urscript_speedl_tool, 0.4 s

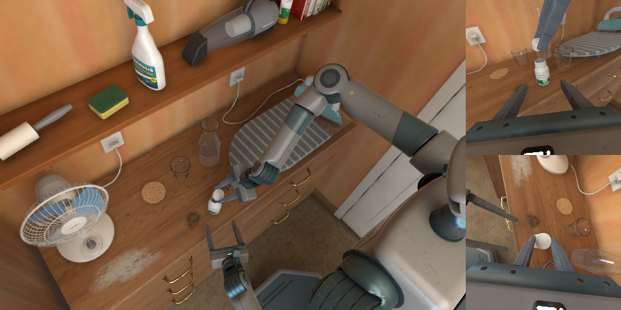R 45 1122 559, -52 85 10, -30 -29 91, 42. L 54 1212 466, -20 37 90, 98 1 22, 90. Camera 2121, 7 83 55, 100 -8 0

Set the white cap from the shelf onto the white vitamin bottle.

speedl(in_tool([-0.023, -0.013, 0.062, 0.00, 0.00, 0.00]), a=5) # right
rq_move(190) # right
speedl(in_tool([0.000, 0.000, 0.000, 0.00, 0.00, 0.00]), a=5) # left
rq_move(76) # left
